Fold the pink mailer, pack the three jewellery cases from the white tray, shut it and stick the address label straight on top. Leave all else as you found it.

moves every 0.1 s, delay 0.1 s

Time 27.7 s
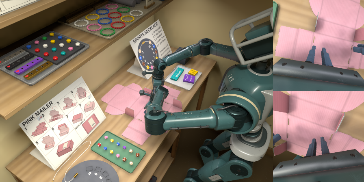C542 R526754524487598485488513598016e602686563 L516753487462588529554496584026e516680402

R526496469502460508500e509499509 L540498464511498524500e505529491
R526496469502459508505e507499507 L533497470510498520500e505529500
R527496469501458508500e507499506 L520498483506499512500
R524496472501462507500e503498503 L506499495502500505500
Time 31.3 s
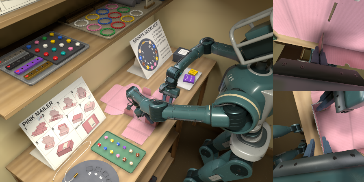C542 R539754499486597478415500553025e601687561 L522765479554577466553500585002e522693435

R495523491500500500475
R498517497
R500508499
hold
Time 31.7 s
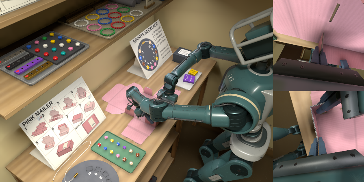C542 R537760497486597478415500553003e599691559 L522765479554577466553500585002e522693435

hold
hold
L500500500500500500500
hold
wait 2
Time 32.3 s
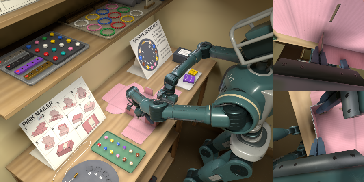C542 R537760497485597478416499554003e599691559 L522765479554577467553500585002e522693435

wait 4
L500500500500500500520
hold
hold
hold
L500500499
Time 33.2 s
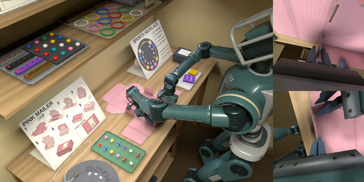C542 R537760497485597478416499554003e599691559 L522765479554577467553500585022e522693435

R501504499500500499500 L501483499499500499500
R501506500500502499500 L501463499499501500512
R501507500 L492463504505512503500
L482477510511525505524
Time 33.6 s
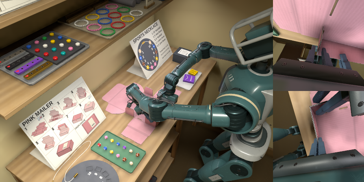C542 R537760497485597479416499555003e599691559 L522755479553577465555500584027e520687433

L476490516514533507500e502483513
L474498517515534508517e502484510
L473502518516535508500
L473504518516535507515
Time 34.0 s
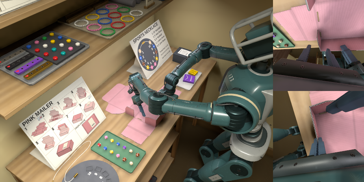C542 R537760497485597479416499555003e599691559 L512751486527589464587493548058e520681437

L474504519516535507500
L473504519516534508516
L473504518516534508500
L473505518515534508515e496496486
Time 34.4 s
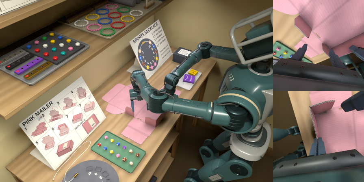C542 R537760497485596479416499555003e599691559 L500752494501598480600498497082e519680434

L473507518516534508500e495498486
L473510518515533507505
L481523512511525505500
L491537505506513503500
